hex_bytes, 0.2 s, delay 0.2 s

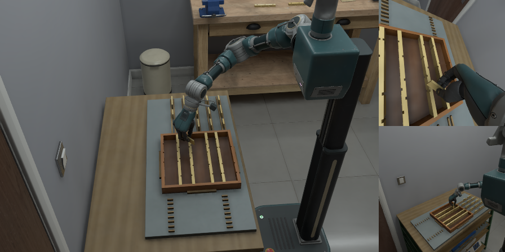R -34 1220 1317, 7 99 14, -62 15 -77, 1, tips 16 39 124, 23 55 125, 6 54 126, -10 42 57, -22 42 52. Base. Camera 2147, -1 66 75, 100 2 0

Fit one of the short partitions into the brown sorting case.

99D96079E878741579FFF800800800800800800800800800800800800800800800800800800
